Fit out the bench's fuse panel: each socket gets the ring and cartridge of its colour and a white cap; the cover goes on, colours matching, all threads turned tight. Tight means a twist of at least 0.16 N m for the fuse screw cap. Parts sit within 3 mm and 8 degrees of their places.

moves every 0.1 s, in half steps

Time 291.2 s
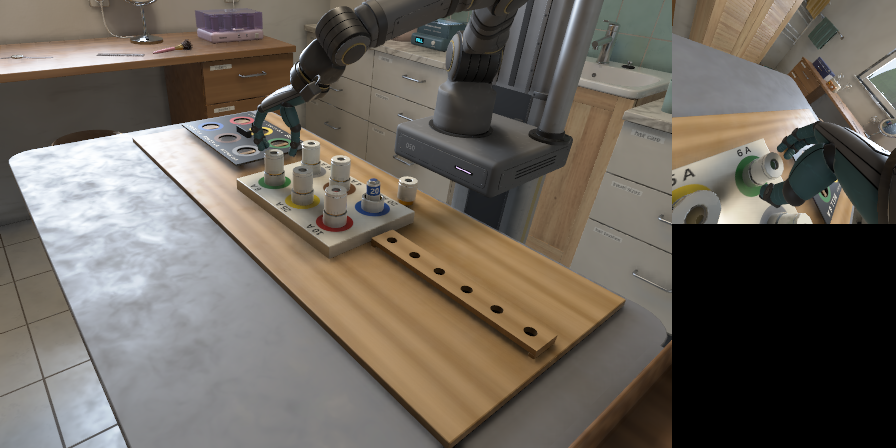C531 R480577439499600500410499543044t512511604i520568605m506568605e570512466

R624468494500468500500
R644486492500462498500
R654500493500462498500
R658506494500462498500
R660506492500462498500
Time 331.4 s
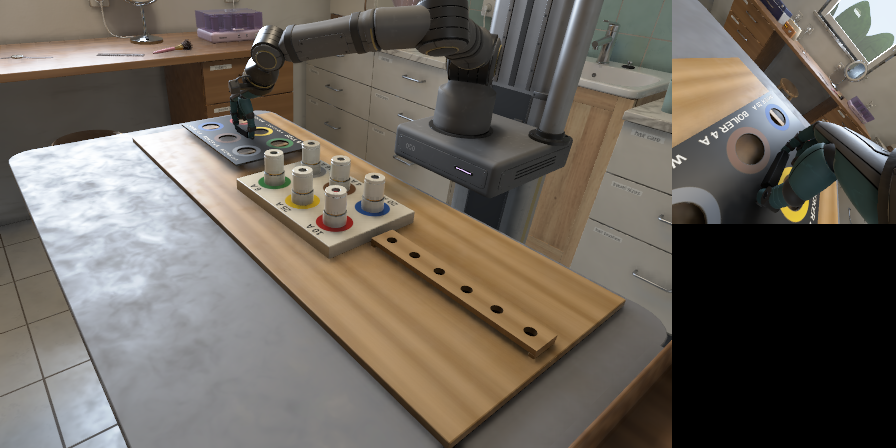C531 R453593500500600500439500579034t512506605i513569606m505537563e546531464

Rt500503500i500496500
Rt500503500i500501500
Ri501497500
Rt501510499i501488498m500500498
Rt501518498i502479496m500500497
Rt501521497i502478495
Rt502523496i503477495m500500497
R500496502t502524496
R500484500500492500500m500500497
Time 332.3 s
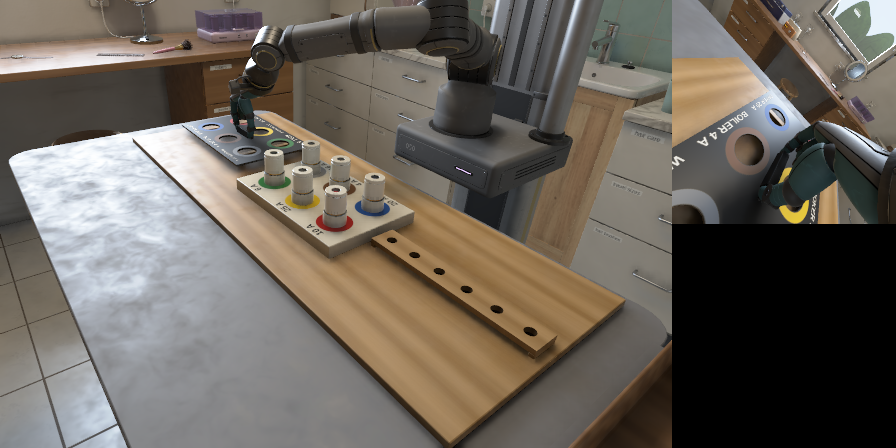C531 R453593500500600500439500579029t513509605i513566605m505537559e546531464

R500466498500482500500t501523496
R508444487500458500500
R517428474500434500500m500500498
R530424455500414500500
R540428441500402502500
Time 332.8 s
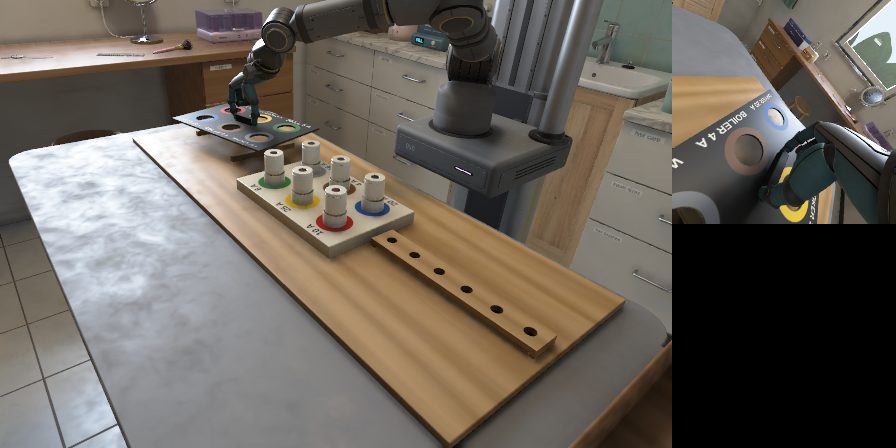C531 R455584496500600500419500559029t513509605i514566605m505537556e552518468

R547440429500398502500t502523496i501477495m501500498
R550450422500396500500
R553460416500396500500
R556466412500394500500t503523496m500501499
R556468410500394500500
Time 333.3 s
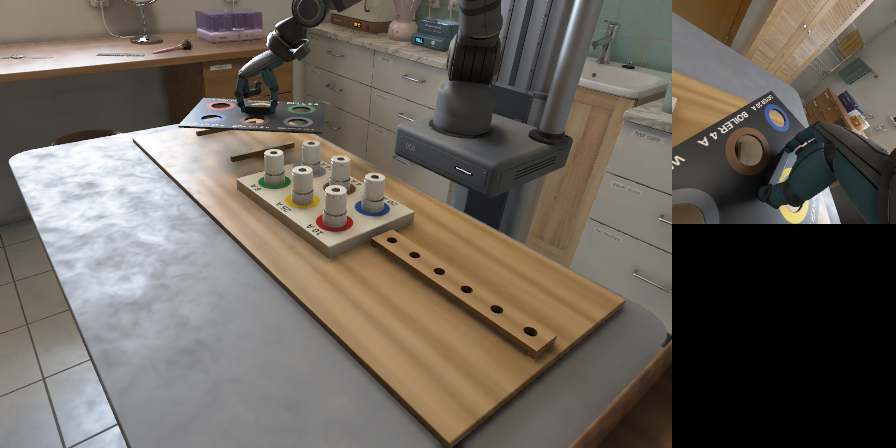C531 R464575482500600500400500495029t513509605i513566605m506537554e562497489

R558470411500394500500
R556470410500394502500
R558474411498394500500
R556478408498394500500e486498512
R558482409498394500500e481506492
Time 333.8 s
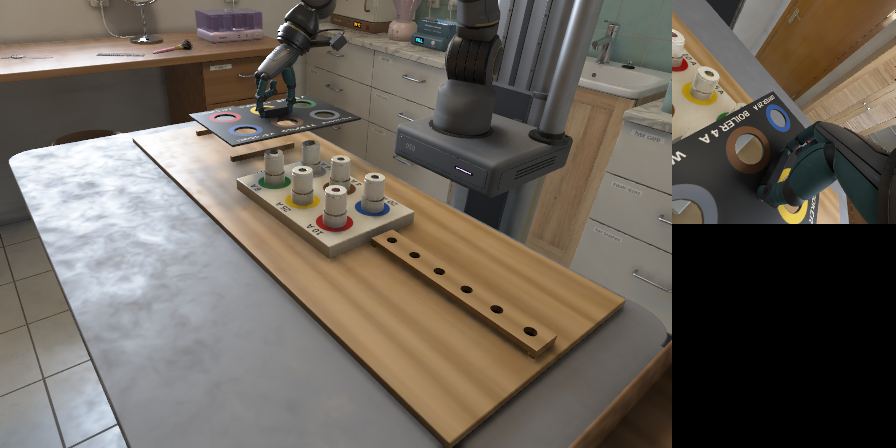C531 R475570465500600501427501432030t514509605i513566605m506538553e562491502

R556484406498394500500t500523496
R558484409498394500500
R558486409498394498500
R558488409498396498500
R558494409498396498500
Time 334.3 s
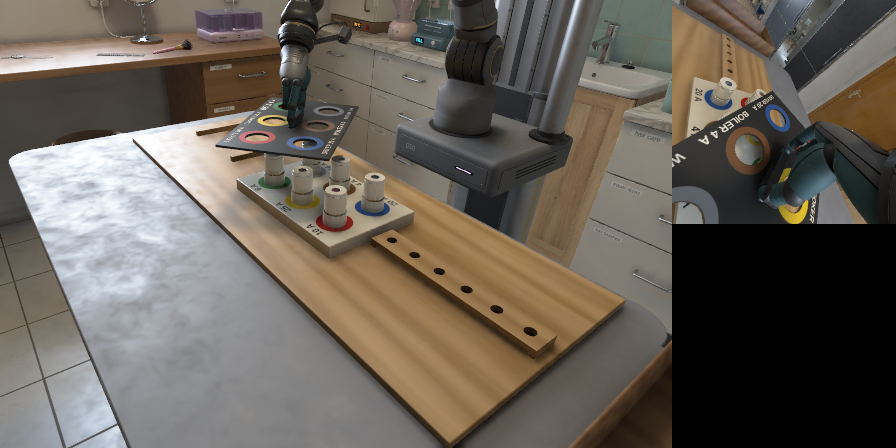C531 R486568447499600501488501401030t513509605i512566605m506538553e556494497

R558500411498396498500
R555514416498398500500
R550526424498404500500
R535538444498422500500
R522540467500442498500
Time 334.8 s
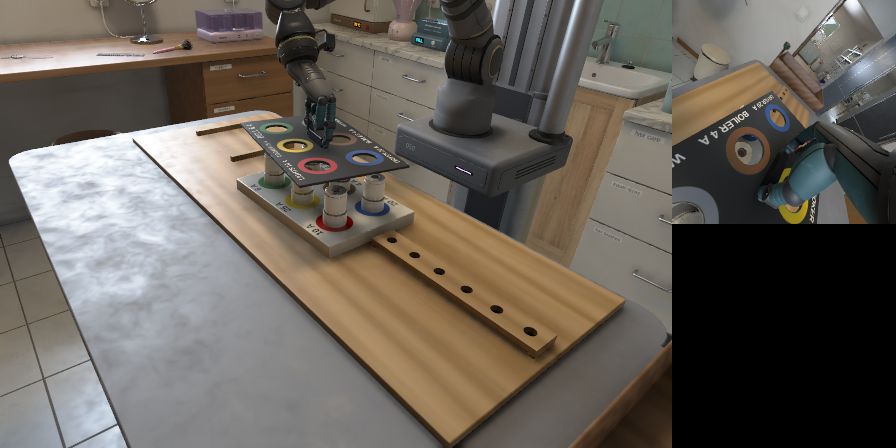C531 R496571431499600500551500414030t513509605i513566605m506538553e547503488

R510530485500466498500
R502518496
hold
hold
hold
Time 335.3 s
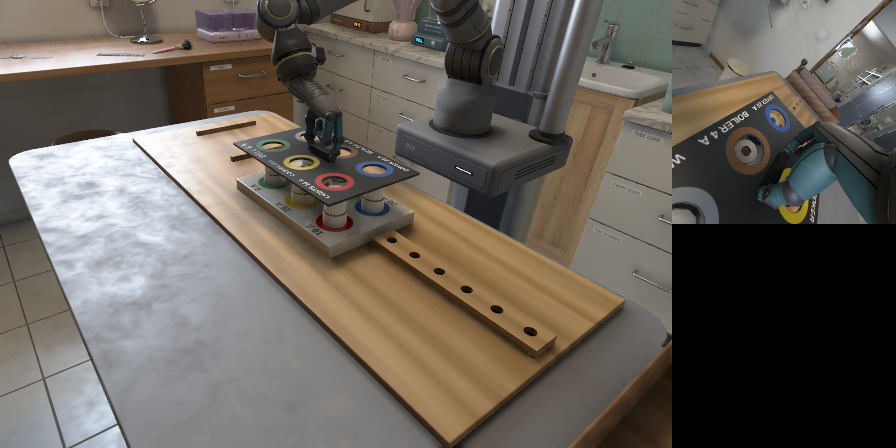C531 R498575429500600500563500422030t513509605i513566605m506538553e544507485

hold
R500498500
R502500500500498500500
R502504500
R502508500
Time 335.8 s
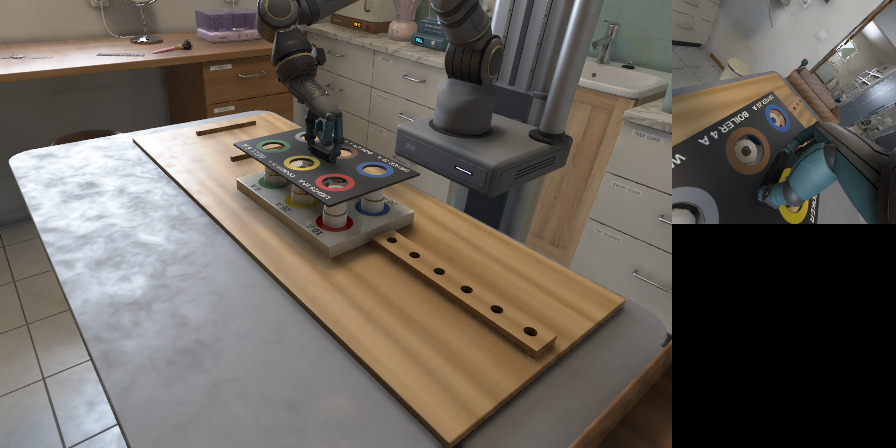C531 R498575429500600500563500423030t513509605i513566605m506538553e544508485

R500510500
R500512500
R500512500
R500512500
R500510502
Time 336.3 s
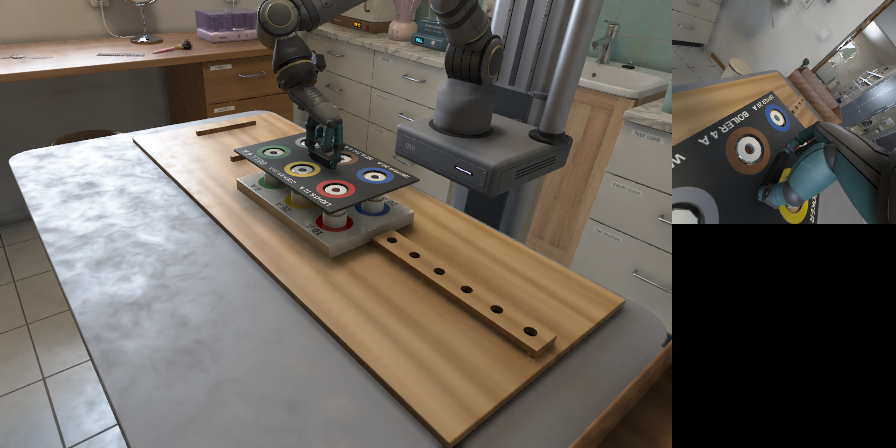C531 R498578428500600500564500423030t513509605i513566605m506538553e543508484

R500510502
R500512502
R500512500
R500512500e503504492
R500512500
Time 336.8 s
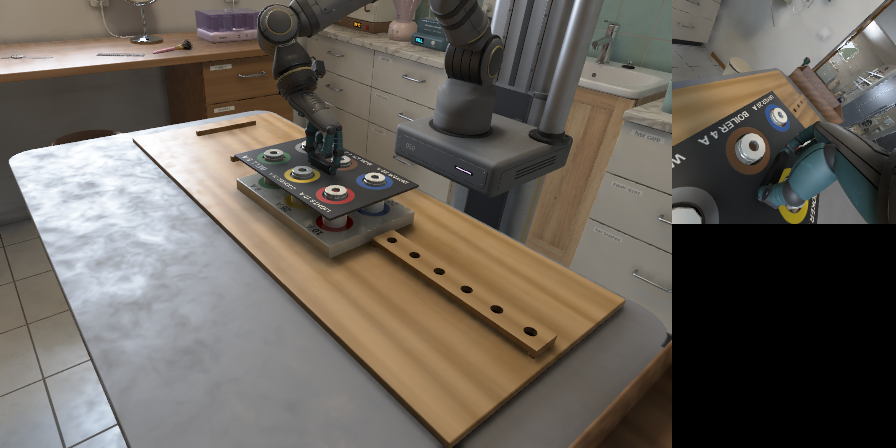C531 R498580429500600500564500423030t513509605i513566605m506538553e543509484

R500512502
R500512502
R500512502
R500510502t500523496
R500508500
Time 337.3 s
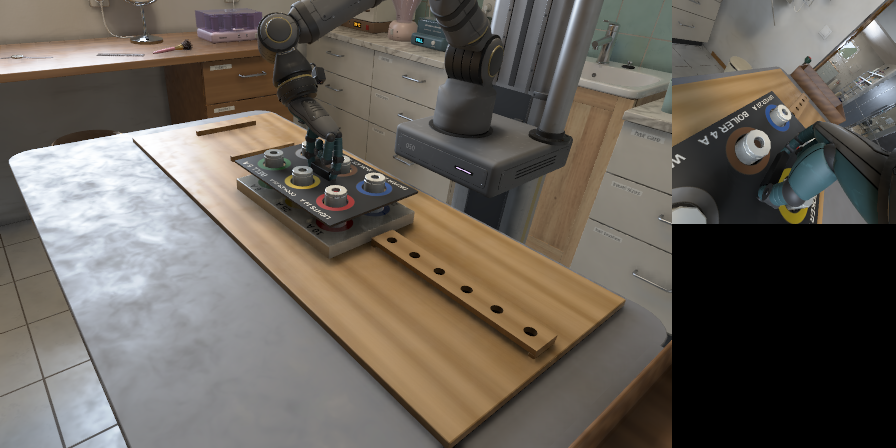C531 R498583429500600500564500423030t513509605i513566605m506538553e543510483

hold
hold
hold
hold
R500500502
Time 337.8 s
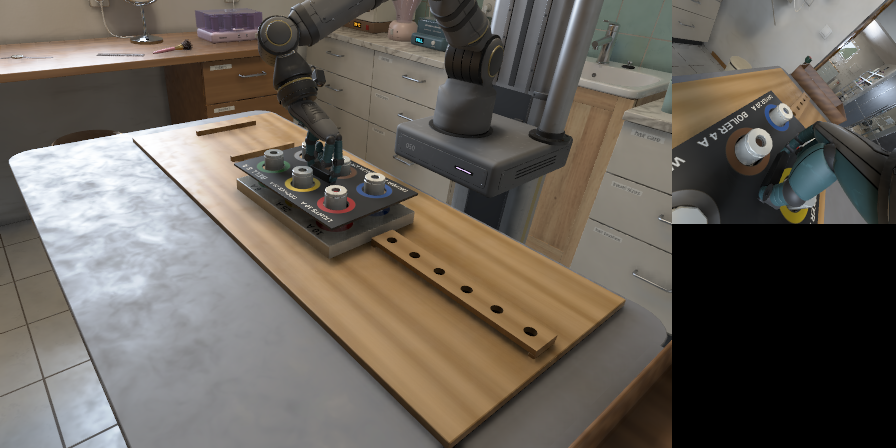C531 R498584428500600500564500423030t512509605i513566605m506538553e543510482

R500502502500502502500
R500506502
R500508502
R500510502
R500512500
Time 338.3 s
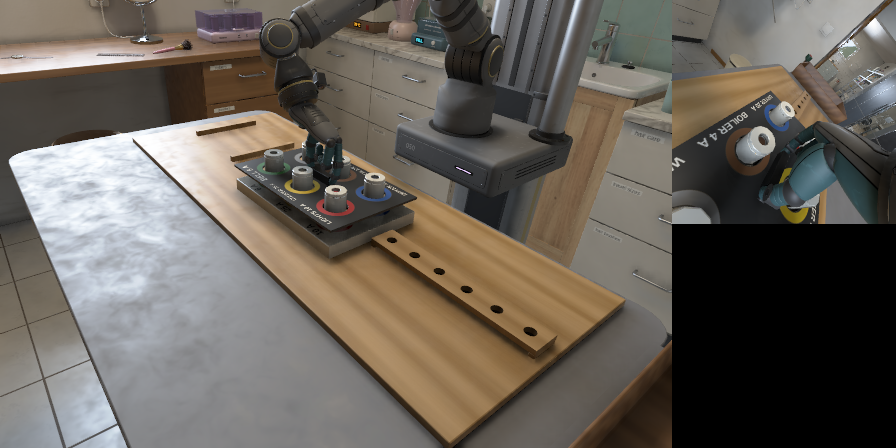C531 R498586429500600500563500422030t512509605i513566605m506538553e543510482

R500512500
R500512500
R500512502
R500512502
R500512502
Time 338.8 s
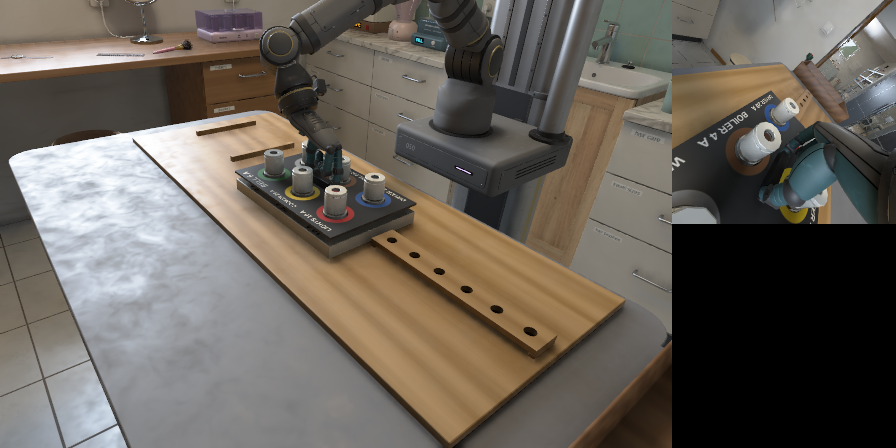C531 R498588429500600500563500422030t512509605i513566605m506538553e542511482

R500512502
R498512502
R498512500
R498510500
hold
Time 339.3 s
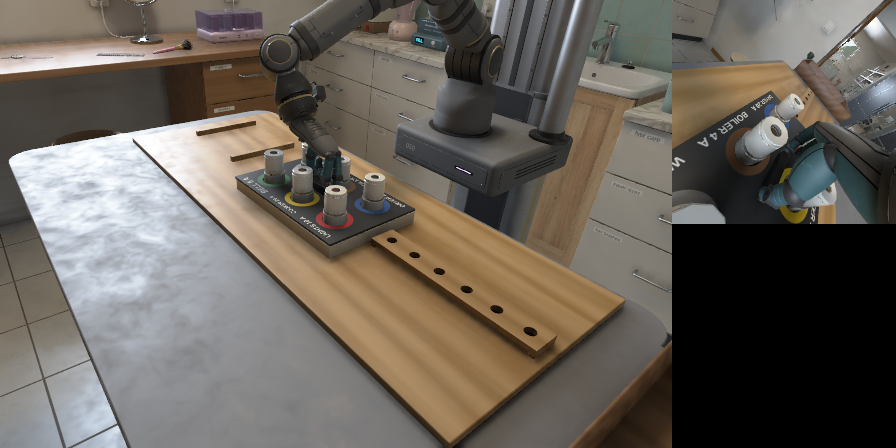C531 R498591429500600500563500422030t512509605i513566605m506538553e541512481

R500502502
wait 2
Rt502517498i502483497
Rt501506500i501494500
R500500500t500499500i500501500
Rt500499500i500501500
Rt500498500i500502500
Rt500498500i500502500
Rt500495500i500507500m500500501
Ri500508500m500499504
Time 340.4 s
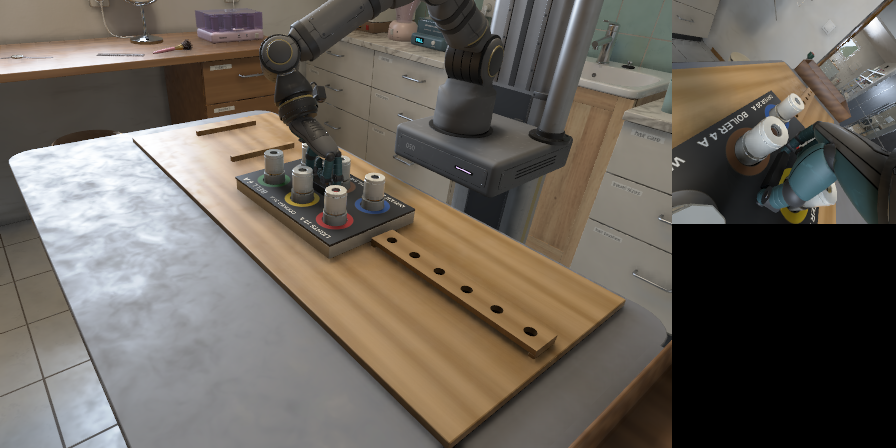C531 R498591428500600500563500422035t512505605i513569606m506538553e541512481

R500500502t500498500i500508500m500500505
Ri500505499m500500505
R500496502t501496500i501508499m500500505
R500478502t500495500
R500454502500502500500i500503500m500499503
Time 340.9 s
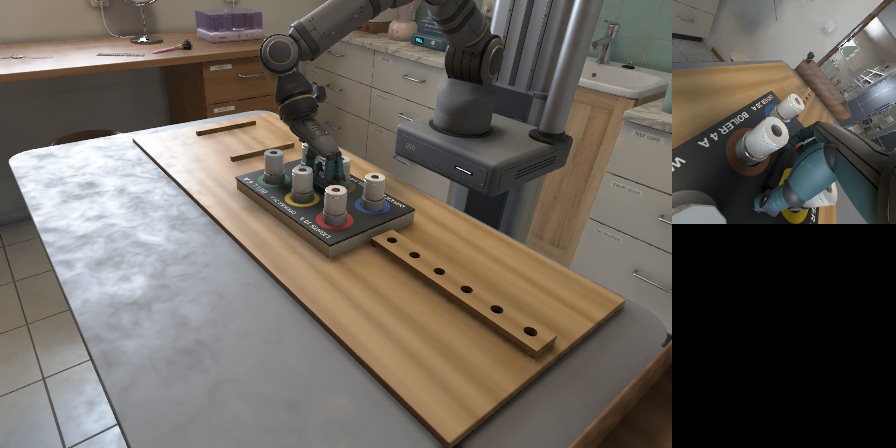C531 R498591429500600500563500422046t512500605i513582605m506537561e542512482

R501416504500508500500t500498500
R507384509500520498500i499498501
R519366523500546498500
R533362539500572500500i500499500
R544366548500590500500
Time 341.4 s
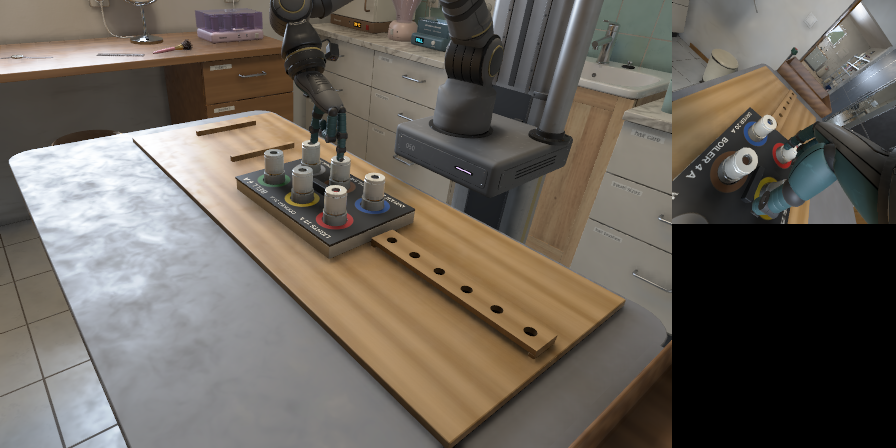C531 R500571431500600500547501412048t512498605i512581606m506536562e550501489

R546376552498594500500
R539404545498580498500
R528436534498558498500
R516466520498534498500
R507486509
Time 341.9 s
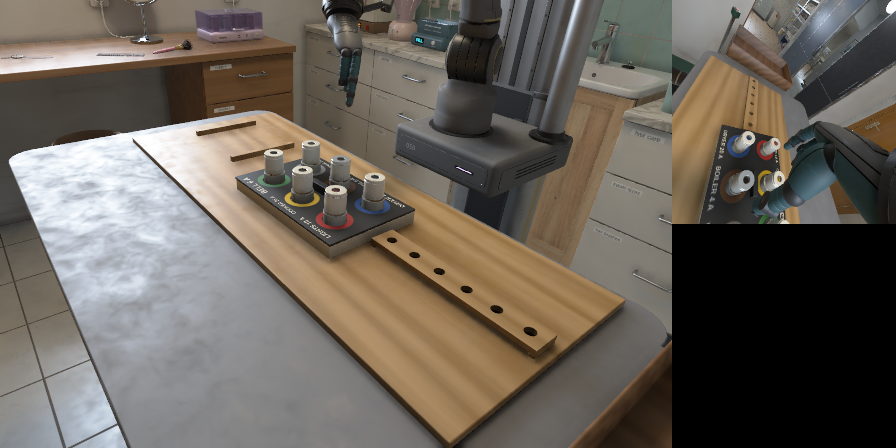C531 R507553439500600500500500400048t512498605i513581605m506536562e568489507

R501496504500506500500
hold
hold
hold
hold
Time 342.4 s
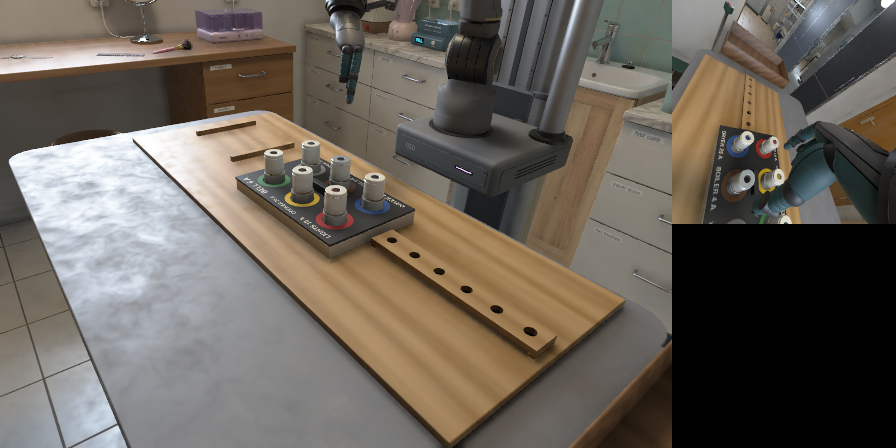C531 R508553439500600500497500400048t512498605i513581605m506536562e568489509

hold
hold
R498498500
hold
hold
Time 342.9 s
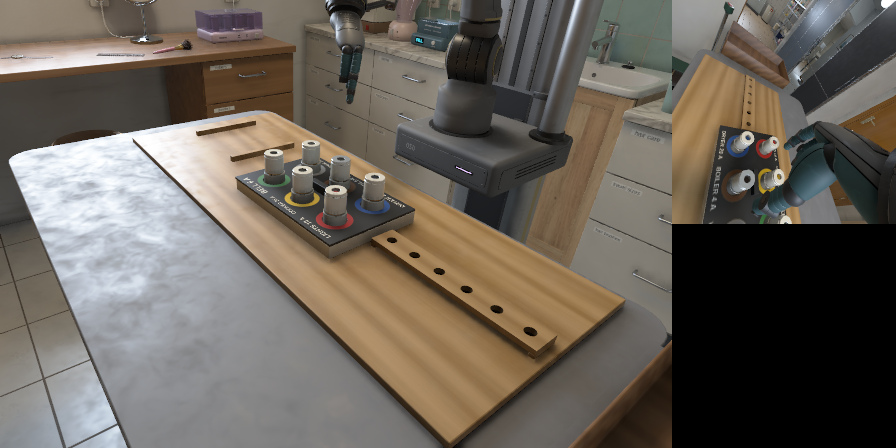C531 R508553439500600500498500400048t512498605i513581605m506536562e568489509

done
